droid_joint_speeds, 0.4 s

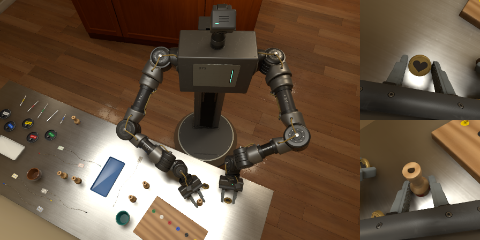R joints 63 27 -84 89 -23 -29 -98, 669 -50 17, 62 50 -60, 63 -78 0, 33. L joints 85 16 -112 94 -48 -48 -27, 649 90 18, 70 -7 -71, -10 -99 0, 44. Torso joints 768. Base. Camera 873 -79 1275, -46 -7 -88, -7 100 -4

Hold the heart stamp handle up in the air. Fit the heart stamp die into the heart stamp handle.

[0.00, 0.00, 0.00, 0.00, 0.00, 0.00, 0.00, 1.00, 0.00, 0.00, 0.00, 0.00, 0.00, 0.00, 0.00, 1.00, 0.000, 0.000, 0.000, 0.000]
